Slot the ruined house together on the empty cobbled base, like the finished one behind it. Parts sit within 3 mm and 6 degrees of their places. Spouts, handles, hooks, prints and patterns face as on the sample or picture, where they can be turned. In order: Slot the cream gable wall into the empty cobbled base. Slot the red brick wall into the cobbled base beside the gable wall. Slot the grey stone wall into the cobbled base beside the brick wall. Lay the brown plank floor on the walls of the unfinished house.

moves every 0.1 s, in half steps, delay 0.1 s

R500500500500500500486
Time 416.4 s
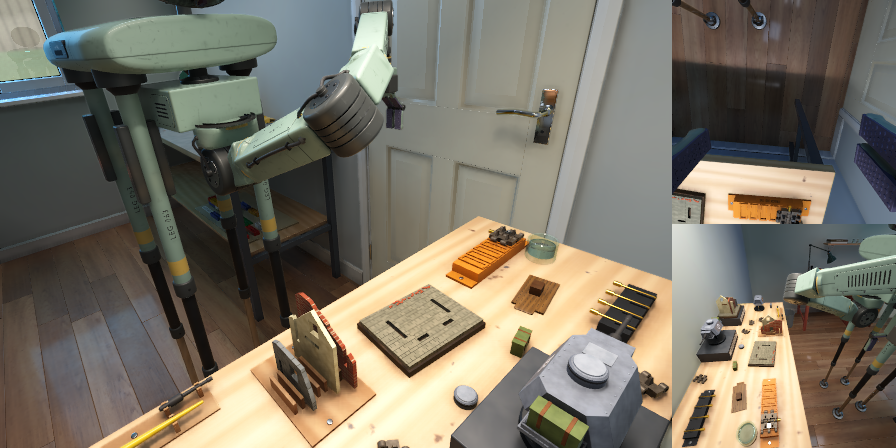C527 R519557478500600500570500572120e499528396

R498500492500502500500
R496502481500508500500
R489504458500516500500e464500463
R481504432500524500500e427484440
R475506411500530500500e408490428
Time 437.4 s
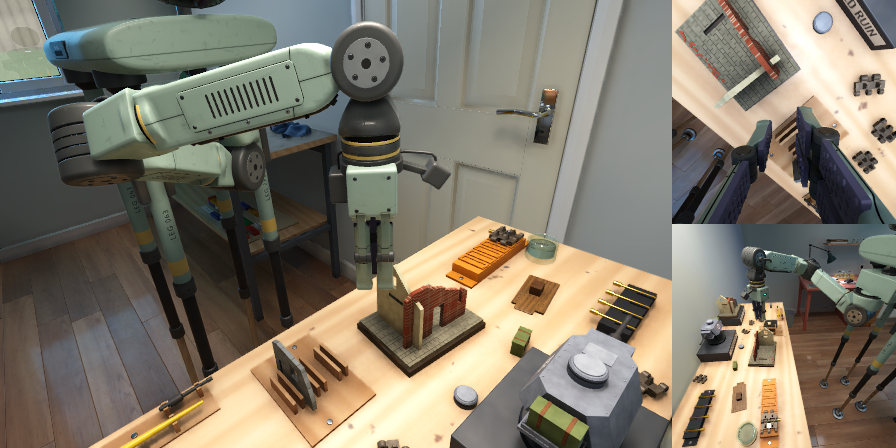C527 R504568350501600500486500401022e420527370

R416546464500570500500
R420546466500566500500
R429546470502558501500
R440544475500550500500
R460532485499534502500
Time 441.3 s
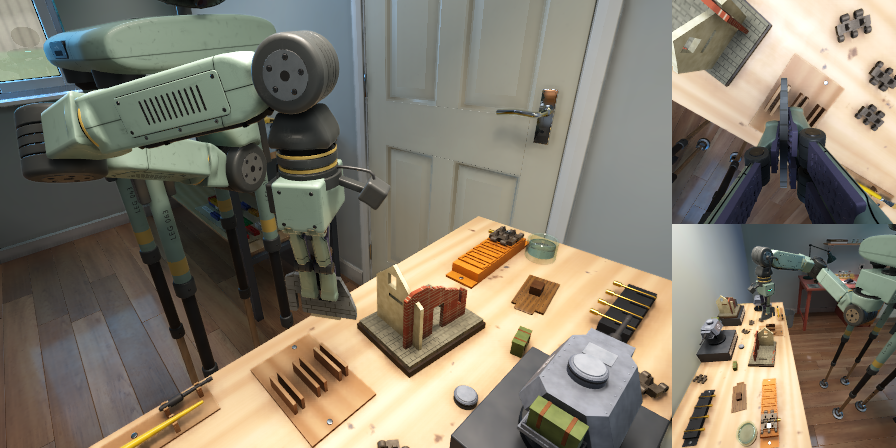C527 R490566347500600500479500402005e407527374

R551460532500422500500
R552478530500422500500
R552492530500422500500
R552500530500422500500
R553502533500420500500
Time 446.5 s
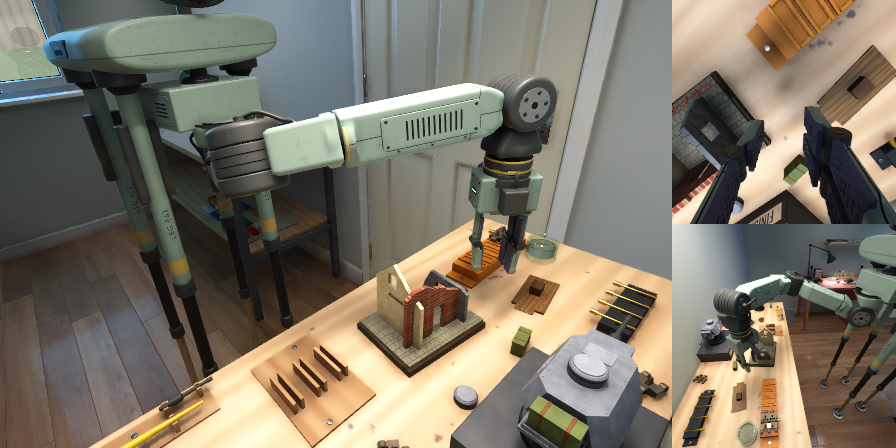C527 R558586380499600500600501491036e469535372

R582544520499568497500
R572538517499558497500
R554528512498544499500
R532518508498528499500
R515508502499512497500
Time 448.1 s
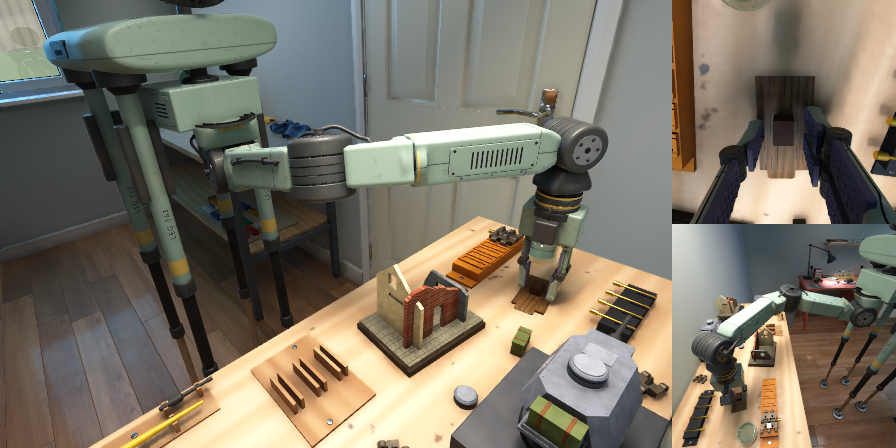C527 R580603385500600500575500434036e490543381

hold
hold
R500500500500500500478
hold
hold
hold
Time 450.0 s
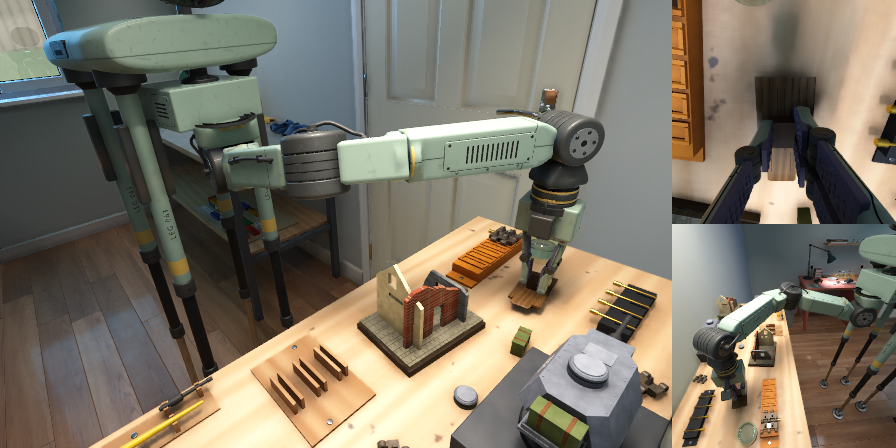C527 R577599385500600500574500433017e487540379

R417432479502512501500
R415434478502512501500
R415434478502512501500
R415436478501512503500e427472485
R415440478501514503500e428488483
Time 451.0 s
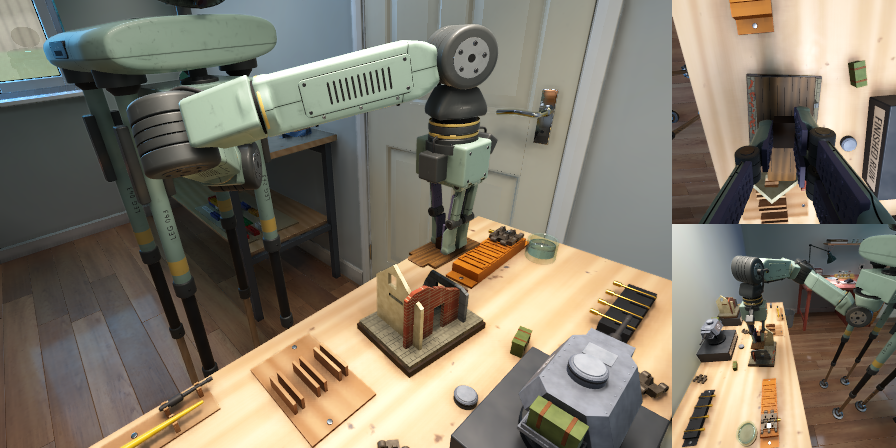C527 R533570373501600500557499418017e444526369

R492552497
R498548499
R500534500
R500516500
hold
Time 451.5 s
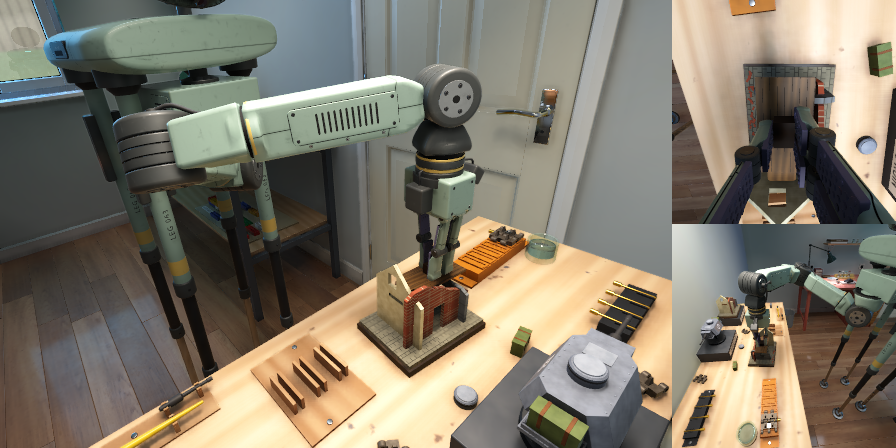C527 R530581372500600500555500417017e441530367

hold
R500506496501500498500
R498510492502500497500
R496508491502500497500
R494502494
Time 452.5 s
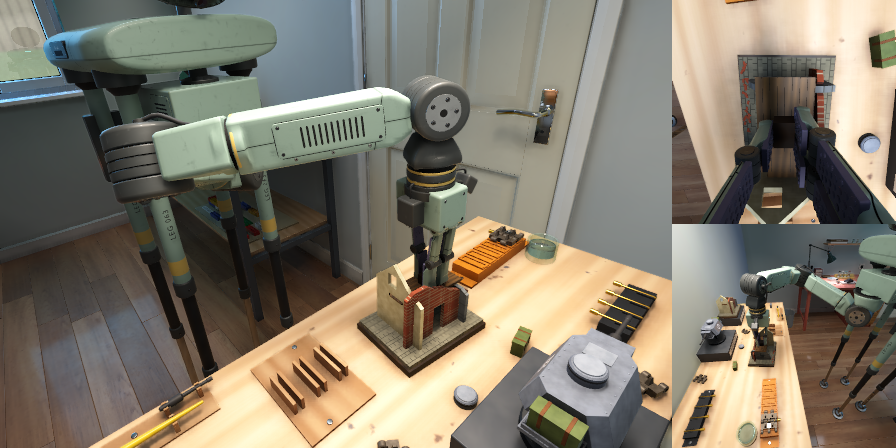C527 R527583369502600501555500417017e436533366

R497504498497500505500
hold
hold
hold
R500502500500500500510
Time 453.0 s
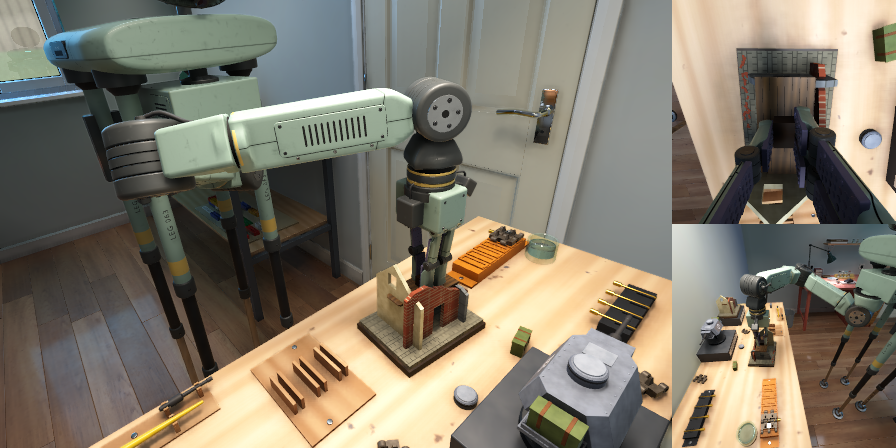C527 R527584369500600500555500417017e437532366

R500502500500500500506
hold
hold
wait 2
R500488500
R500472500
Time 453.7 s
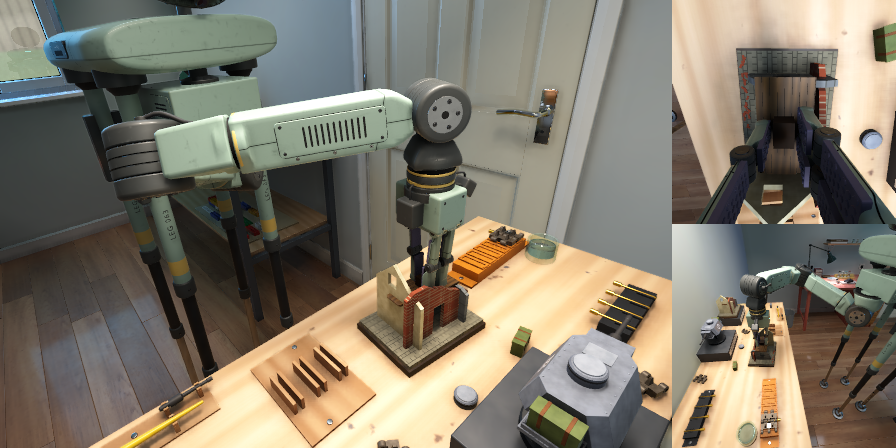C527 R527584369500600500555500417023e437532366

R500448500
R500430500
R502420501
R502424501
R500442500
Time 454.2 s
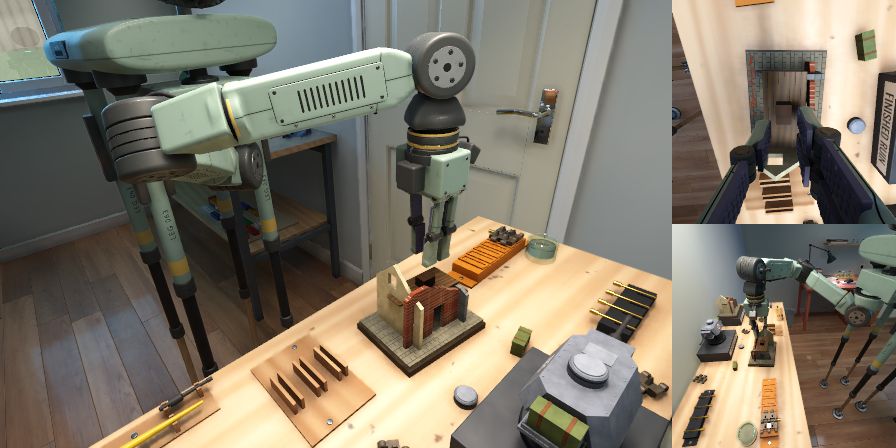C527 R527569369500600500555500417023e438526369

R500464500
R500484500
hold
hold
hold
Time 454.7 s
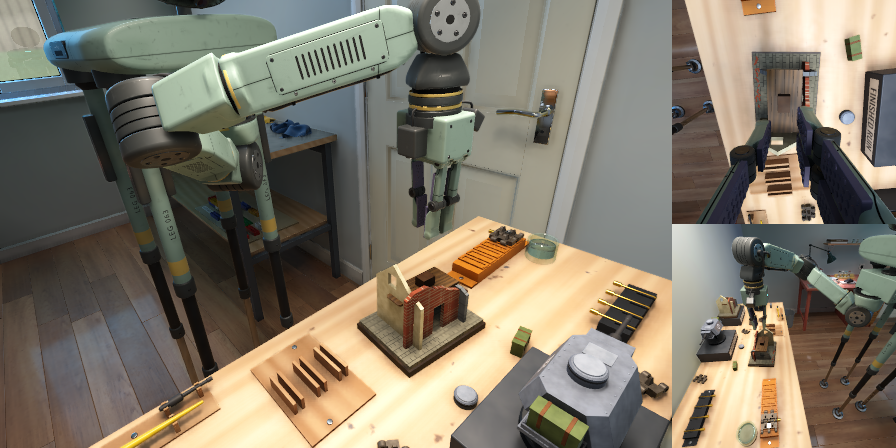C527 R527560369500600500555500417023e439522370

hold
hold
hold
hold
hold
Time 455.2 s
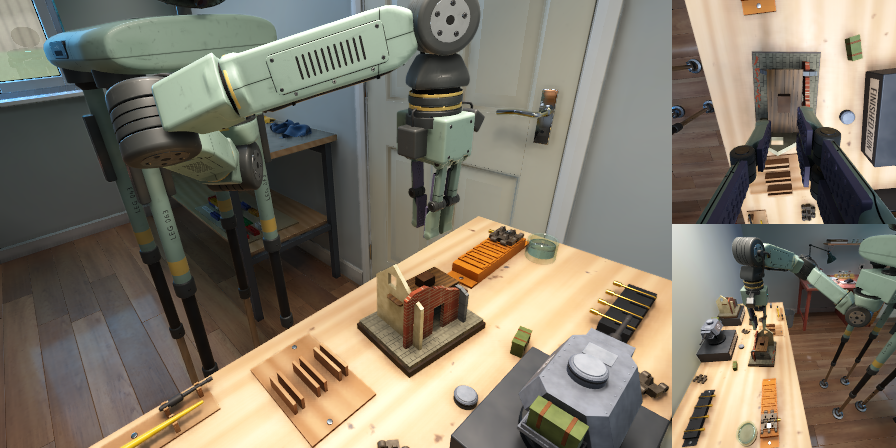C527 R527560369500600500555500417023e439522370

hold
hold
hold
hold
hold
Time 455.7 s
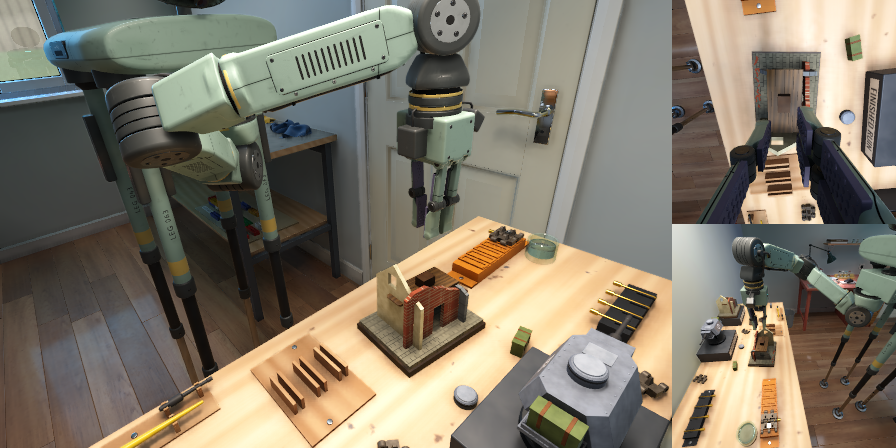C527 R527560369500600500555500417023e439522370

done
